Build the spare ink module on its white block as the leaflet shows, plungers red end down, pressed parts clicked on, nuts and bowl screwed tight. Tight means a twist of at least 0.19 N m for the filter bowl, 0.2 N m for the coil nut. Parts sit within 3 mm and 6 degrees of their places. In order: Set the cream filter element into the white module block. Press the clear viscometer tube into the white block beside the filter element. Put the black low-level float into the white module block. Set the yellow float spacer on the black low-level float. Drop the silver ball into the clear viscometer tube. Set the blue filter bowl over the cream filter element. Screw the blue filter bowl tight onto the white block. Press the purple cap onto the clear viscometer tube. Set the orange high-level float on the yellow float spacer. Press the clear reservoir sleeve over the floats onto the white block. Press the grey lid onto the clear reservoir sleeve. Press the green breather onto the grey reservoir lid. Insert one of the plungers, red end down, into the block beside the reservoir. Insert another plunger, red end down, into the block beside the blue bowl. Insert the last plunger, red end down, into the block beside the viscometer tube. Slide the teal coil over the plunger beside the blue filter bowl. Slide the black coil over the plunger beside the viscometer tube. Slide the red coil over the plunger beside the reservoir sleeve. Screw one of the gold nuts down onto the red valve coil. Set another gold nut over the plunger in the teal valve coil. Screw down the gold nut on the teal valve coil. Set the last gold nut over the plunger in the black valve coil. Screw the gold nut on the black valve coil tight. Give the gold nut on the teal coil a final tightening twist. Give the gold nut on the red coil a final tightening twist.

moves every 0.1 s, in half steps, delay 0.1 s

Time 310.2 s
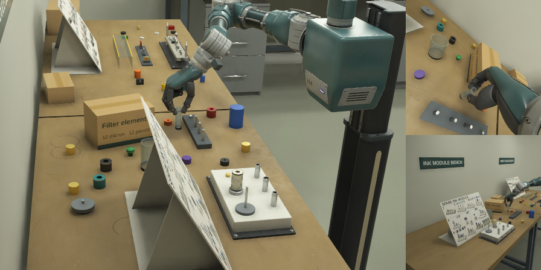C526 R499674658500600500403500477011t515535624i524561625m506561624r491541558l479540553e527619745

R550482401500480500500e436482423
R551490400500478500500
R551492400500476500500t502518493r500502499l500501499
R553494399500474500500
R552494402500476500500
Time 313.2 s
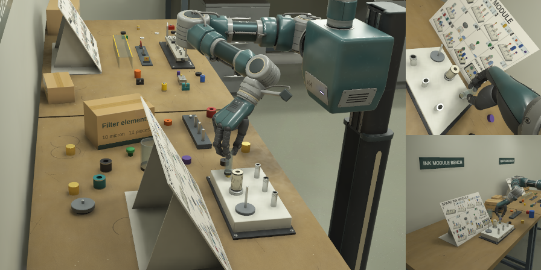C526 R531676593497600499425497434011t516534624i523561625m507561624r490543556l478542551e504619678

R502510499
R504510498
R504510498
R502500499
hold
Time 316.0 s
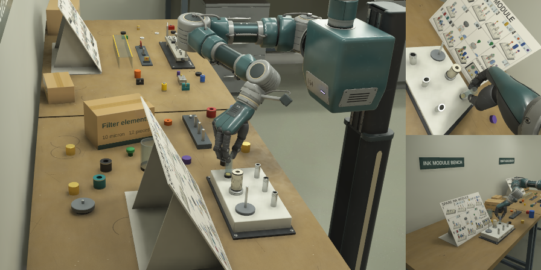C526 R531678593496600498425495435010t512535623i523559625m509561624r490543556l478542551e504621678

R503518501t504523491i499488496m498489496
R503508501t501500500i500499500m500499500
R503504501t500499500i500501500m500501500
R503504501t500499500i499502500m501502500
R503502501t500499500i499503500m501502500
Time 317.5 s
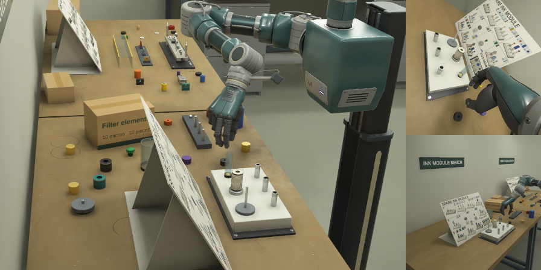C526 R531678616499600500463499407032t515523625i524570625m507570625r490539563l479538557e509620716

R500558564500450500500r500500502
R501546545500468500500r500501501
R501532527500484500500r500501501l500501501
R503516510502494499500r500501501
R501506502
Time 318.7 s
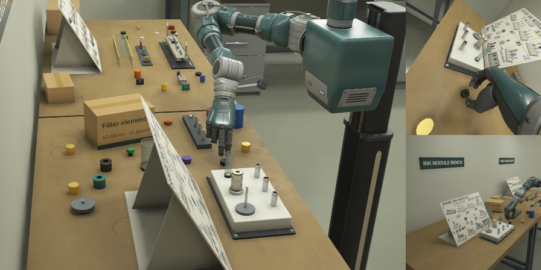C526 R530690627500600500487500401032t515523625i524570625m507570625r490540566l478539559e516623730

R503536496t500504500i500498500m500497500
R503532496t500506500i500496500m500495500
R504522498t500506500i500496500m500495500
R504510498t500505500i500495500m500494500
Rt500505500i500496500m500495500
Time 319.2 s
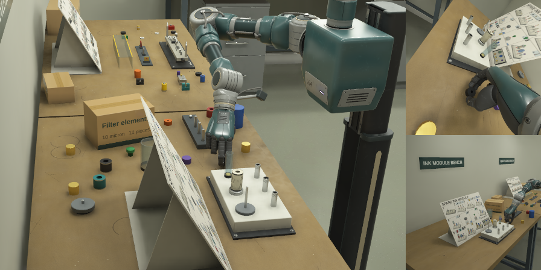C526 R531698626500600500488500401021t515529625i524566625m507565626r490540566l478539559e515629729

R502500499t500500499i500495500m500499500
Rt501506498i499499499m499498498
Rt501512497i499497499m499495498r500500497l501500498
Rt502515496i499497498m499494497
Rt501511498m500495499r500500497l501501497
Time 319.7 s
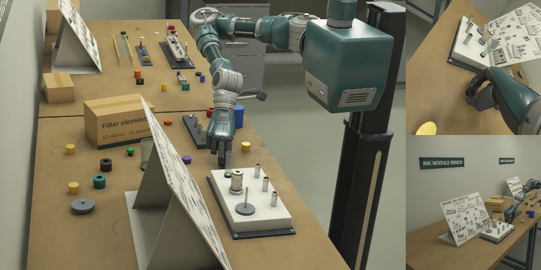C526 R531698626500600500488500401019t515530624i524565625m506564625r490540564l479539558e515629729

Rt501509497m500495498r500500497
R502492499i499495499r500500497l501500498
R502478499t500510497r500500497l500500498
R503454496r500500497l500500498
R505428493l500500498e497450499
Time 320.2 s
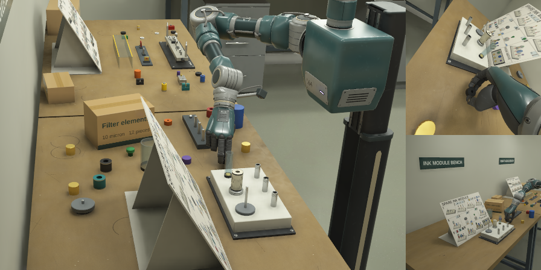C526 R530695626500600500487500401019t515531624i523565625m506564625r490540560l479540555e516628729

R506408481t501511497r500501497l500501498
R507398467500504500500i500495499m500494498l500501498
R510402447500508500500
R513414425500512500500t501512497i499494499r499501499l500501499
R514436407500516500500l500501499e466452393
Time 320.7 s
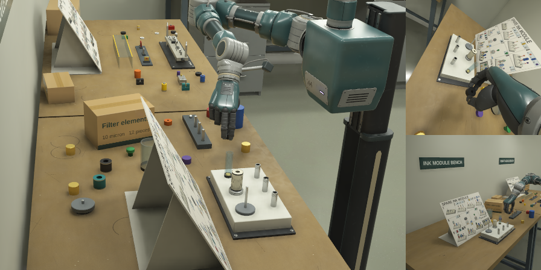C526 R532672618500600500484500401018t515531624i524564625m506564625r491541557l479541552e513614723

R516456394500518500500i499494498r499501499e469458378
R517474387500520500500
R518486384500522500500t501513496r500501499
R517494382498522501500
R518496384498522501500m500493497r500501500
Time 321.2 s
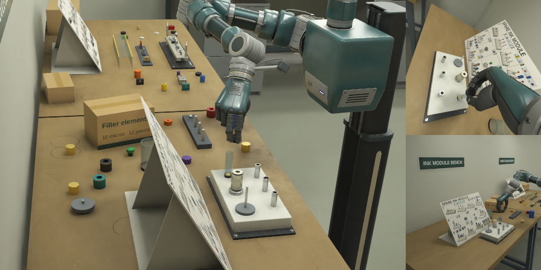C526 R535663587500600500465500406018t515531624i524564625m506564625r490542556l478542551e506605684

R516498385498522501500
R516502390498520501500
R515508397498516501500
R514514411499512503500e526528409
R510522429499510503500e520546431
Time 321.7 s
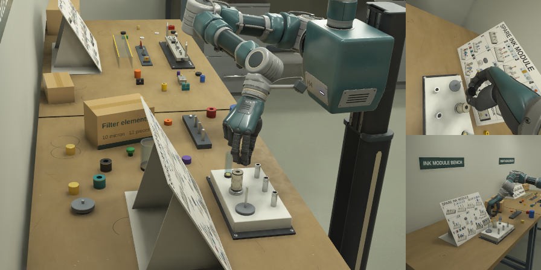C526 R539664560500600500451500413018t515531624i524564625m506564625r490543556l478542551e511607655

R507528449e516552449
R505528468e509546470
R503524485e502544487
R503516496e499528498
Re497516504
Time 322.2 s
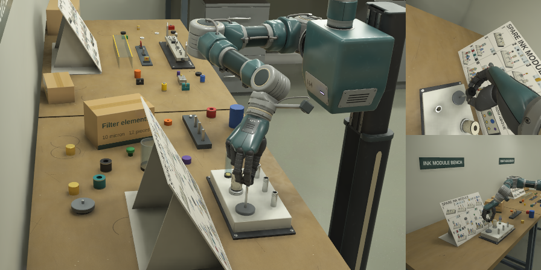C526 R540670552499600499448499414018t515531624i524564625m506564625r490543556l478542551e513618648

R503502501500500500500
hold
R501500502
hold
hold
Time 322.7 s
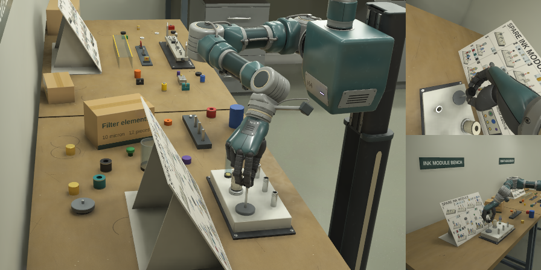C526 R540671552499600500448499414018t515531624i524564625m506564625r490543556l478542551e513618648

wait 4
R501500502
hold
hold
hold
R504502503
R503504505497500499500
R503506505
R501508502
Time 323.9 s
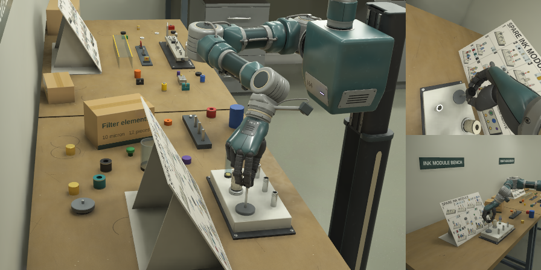C526 R540671553500600498448499414018t515531624i524564625m506564625r490543556l478542551e513619648

R503510501
R503510501
R503510501
R503512501i499493498e498518501
R503510501e499526503
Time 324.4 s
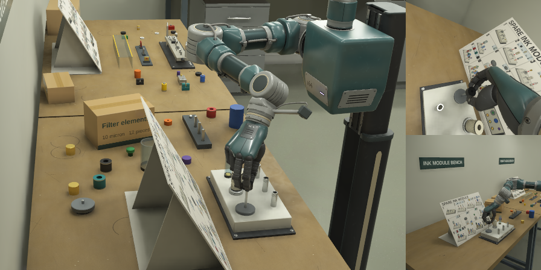C526 R540674553500600498448499414018t515531624i524564625m506564625r490543556l478542551e513620649

R501510502e499528503
R501510502e502524499
R503510501e502522499
R503508501e499510503
R503512501
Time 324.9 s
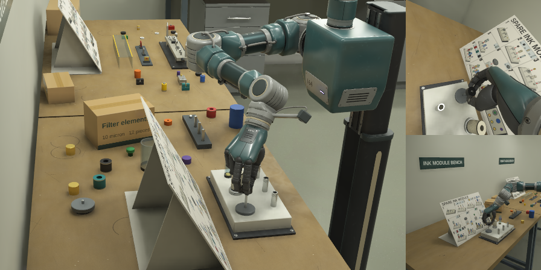C526 R540677553500600498448499414018t515531624i524564625m507564625r490543556l478542551e513626649

R501510502
R503510501
R503510501
R503510501
R501510502
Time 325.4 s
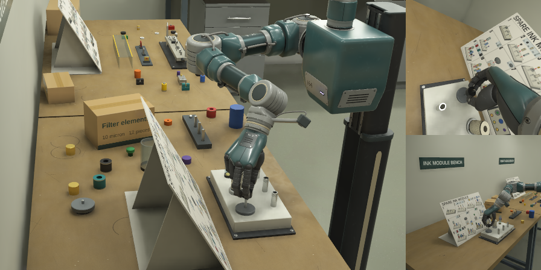C526 R540679553500600498449498414018t515531624i524564625m507564625r490543556l478542551e513627649

R501510502
R503510501
R503510501
R503510501
R501510502e500520504
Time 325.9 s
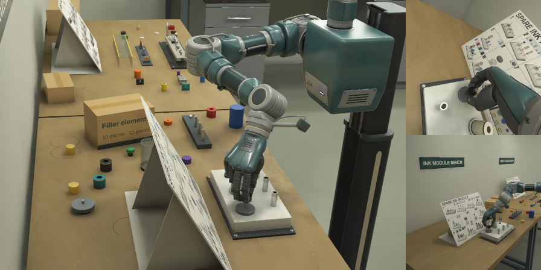C526 R540682553500600498448499414018t515531624i524564625m507564625r490543556l478542551e513629649

R501510502e502528504
R501510502e504530500
R503508501e504526500
R503510501e503516501
R503510501
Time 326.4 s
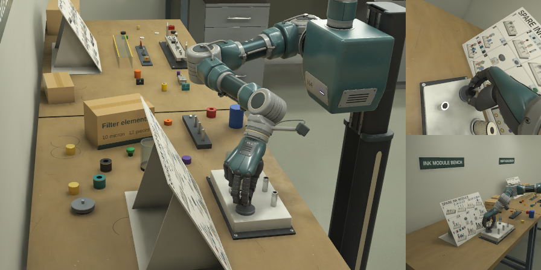C526 R540684553500600498448499414018t515531624i524564625m507564625r490543556l478542551e514634649

R503510501
R503510501
R503510501
R503510501
R503500501
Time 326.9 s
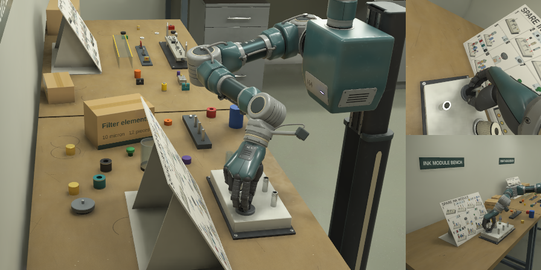C526 R540687553500600498449498414018t515531624i524564625m507564625r490543556l478542551e514636649

hold
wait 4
Rt501512497m500494498
R501498502t500506499i499496499m500497499
Rt500499500i500501500m499500500
Rm500501500
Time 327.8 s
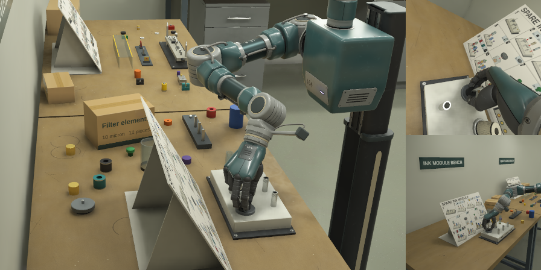C526 R540687553500600498448498414018t514531624i524564625m507564625r490543556l478542551e514636649

R503498501t500499500i500502500m500502500
R503496501t500498500i500502500m500502500
R503492501t500497500i500503500m500503500
R499482503
R495468507498502501500t500498500
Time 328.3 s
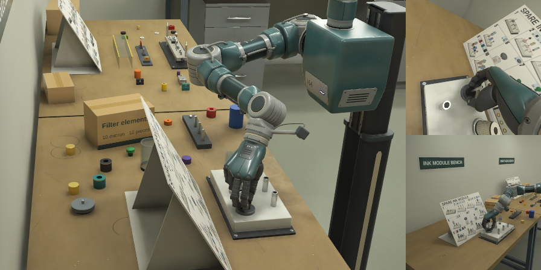C526 R540686553500600498448499414025t514528624i524568625m506567625r490543556l478542551e514636649

R484450522498508501500t500498500m500501500r500499502l500499501
R473436539500514500500t501503500i499498500m500497500r500497510l501497509
R458428558503522501500i499496500m500496500
R447430571503530501500i500496500m500496500r500499507
R442436578500536500500t500503499i500498500m500498499l500500501e479472559
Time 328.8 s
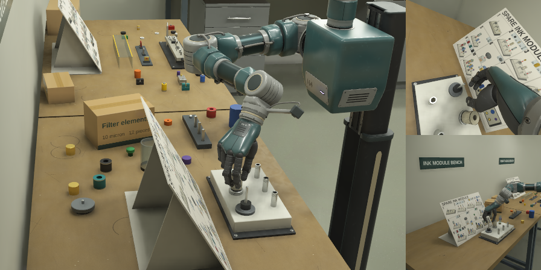C526 R534673560499600498441498420024t515528624i524567625m506567625r490540564l479539558e510628656

R438440580500540500500t500500501i500499500m500499500l500501500
R439446582502542499500t500502500i500499500m500498500
R438448583502542499500t501507498i499496499m500496499r500500498l500500498
R434460585502542499500t500499500i500499500m500501500r500500501l500499500
R432476586502540499500m500502500r500500501l500500501
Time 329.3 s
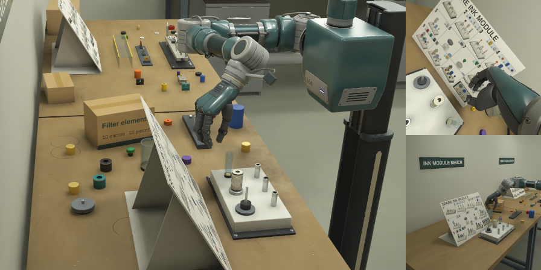C526 R518658581499600498417499445016t515532624i524564625m506563625r490540566l479539559e505620672

R438516580502536499500r500500501
R448552568503530501500
R465588546503518501500e500556543
R481604524e503562528
R493608508502502499500e505558513
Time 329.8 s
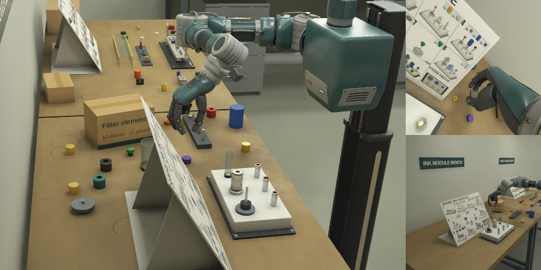C526 R503665600499600499404499470020t515529624i524564625m506565625r490540566l478539560e504624687

R500594500e506548506
R504572498
R504548498
R502524499
hold
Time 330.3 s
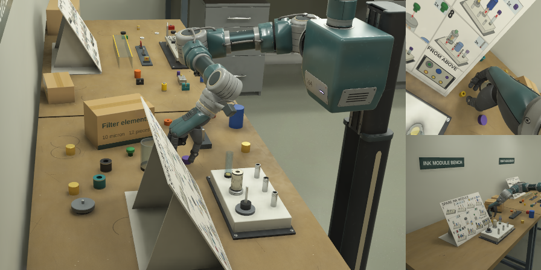C526 R502686601500600500404500471020t515529624i524564625m506565625r490540566l478539560e505635689

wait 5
R504498498
hold
hold
hold
R502512495
R503526494
R503538494
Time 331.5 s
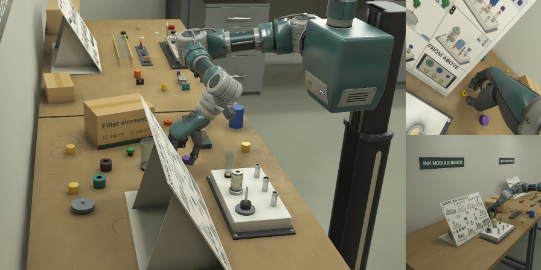C526 R502688601500600500404500471020t515529624i524564625m506565625r490540566l478539560e505636689

R502540495t500504500i500498500m500498500
R503534496t500506500i500496500m500495500
R504524498i500496500
R502512499t500505500i500496500m500495500
Rt500503500i500495500m500495500
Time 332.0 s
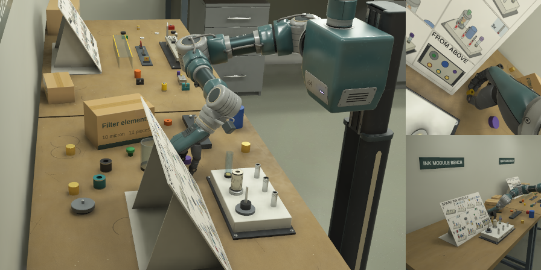C526 R502697600500600500404500471012t515534625i524561625m506561625r490540566l478539560e506640688

Rt500499500i500495500m500501500
Rt500505498i500499499m500499499l501500499
Rt501510497i499499499m500497498r500501498l501500498
Rr500500497l501500497
R502496499i499497499r500500497
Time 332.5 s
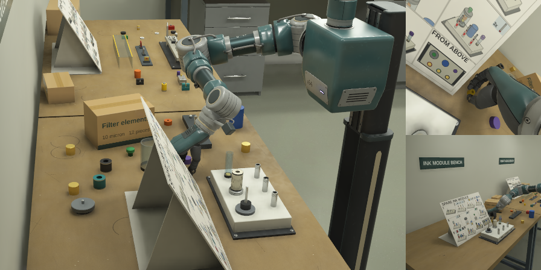C526 R502697600500600500404500471009t515536624i524559625m506560625r490540565l479539559e506641688

R502486499r500500497l500500497
R502470499r500500497
R502446499r500500497l500500498
R504424498r500500497l501501498
R507406496m500495498l501501498
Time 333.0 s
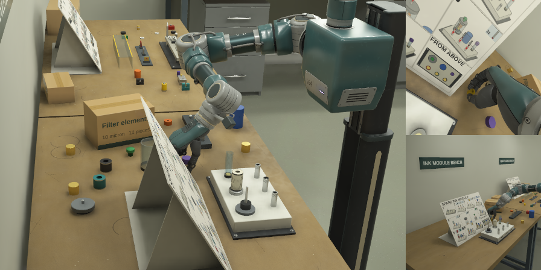C526 R502692600500600500404500471008t515536624i524559625m506560625r490540561l479540555e506637688

R511396492t501508497i499496498r500501497l500501498
R520394478500492500500l500500498e495450478
R530402463500484500500t500509497m499495498l500501498e497458470
R545422444500478500500i499496499r500501499
R557444429500472500500l500501499
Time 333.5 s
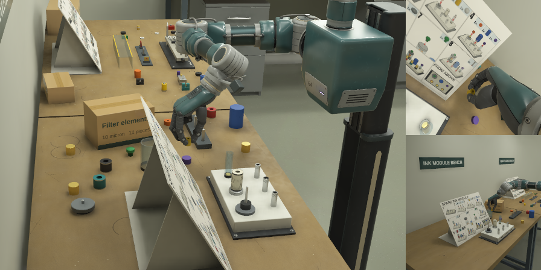C526 R505666596500600500406500466008t515536624i524559625m507559625r490541557l479541552e504625684

R568474419501466502500r499501499
R569494416500464500500
R570510413500464500500
R568518414500464500500t501510497i499495499r500501499
R565522418500468500500m500494498
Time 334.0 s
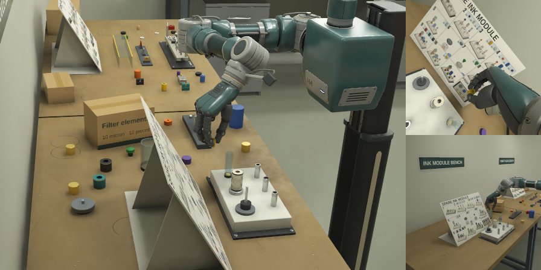C526 R523660574500600500421500438008t515536624i523559625m506559625r490542556l478542551e507620662

R562524424498470501500i499495498
R554522435498476501500r500501500
R546522446499482498500
R537520458499488498500e516490462
R530520466498490501500
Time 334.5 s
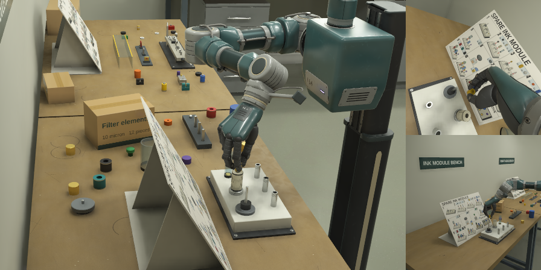C526 R536666558500600500436500423008t515536624i523558625m506559625r490543556l478542551e512622650

R518516479
R510514490
R504508498
hold
hold
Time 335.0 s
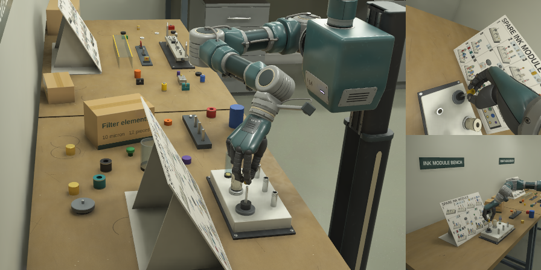C526 R540670552499600500440499420008t515536624i523558625m506559625r490543556l478542551e514622646

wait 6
R501500502t500510497m500494497
hold
hold
hold
R503502501501500502500
